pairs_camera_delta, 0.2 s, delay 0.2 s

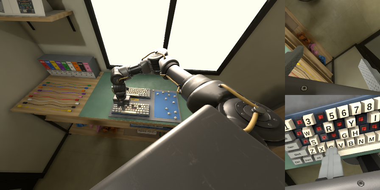R -144 105 722, -2 75 67, 100 8 -6, 0. L -585 167 203, 0 64 77, -84 41 -35, 110. Head -33 50. Camera 1458, 0 -64 -77

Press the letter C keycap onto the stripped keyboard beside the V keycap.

R: position x=+1 y=+12 z=+13 rotation rx=+0.0 ry=+0.0 rz=+0.0 | L: position x=+0 y=+0 z=+0
